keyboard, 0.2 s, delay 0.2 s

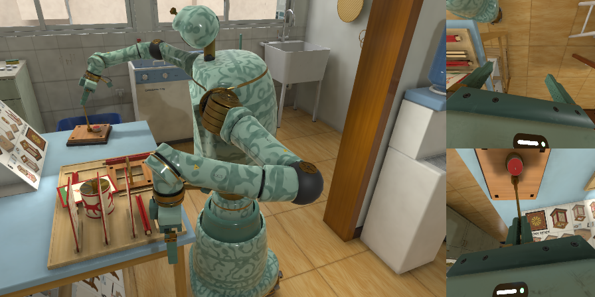R -671 524 1404, -44 88 -19, 42 1 -91, 5. L -112 541 535, -1 100 1, 15 1 -99, 110. Base. Camera 717, 1 48 88, 100 -2 0

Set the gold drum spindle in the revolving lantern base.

R> a1 f3 x5
